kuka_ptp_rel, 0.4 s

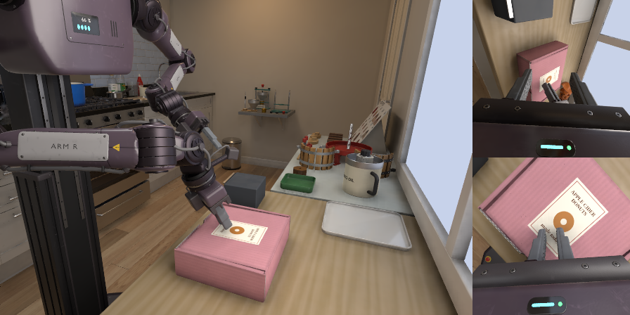R joints 12 16 -35 91 -48 -54 -147, 454 6 84, 26 35 -90, 80 -60 0, 16. L joints -18 66 -62 136 49 -35 -54, 331 174 189, 76 -16 -63, 64 1 77, 60. Torso joints 864. Base. Camera 697 -522 424, -36 88 -30, 92 38 2

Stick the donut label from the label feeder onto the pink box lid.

R: PTP_REL {A1 -0.16, A2 0.58, A3 -1.13, A4 -0.75, A5 1.93, A6 1.10, A7 -0.95}
L: PTP_REL {A1 0.17, A2 0.03, A3 0.08, A4 -0.07, A5 -0.28, A6 -0.17, A7 0.27}
